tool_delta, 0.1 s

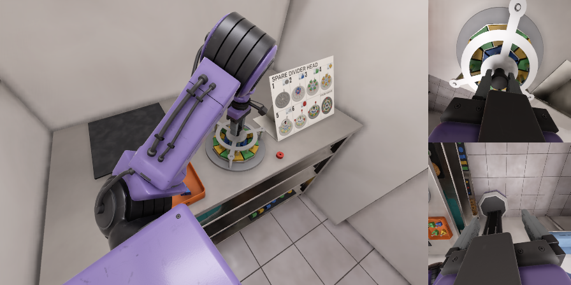R 371 244 -5, 0 100 0, 62 0 -79, 94. L 95 515 537, 0 100 0, 66 0 75, 35. Base. Head 52 48. Camera 629, 0 74 67, 100 0 0

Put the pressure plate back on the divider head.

R500500500 L500500505500500500490 B500500500
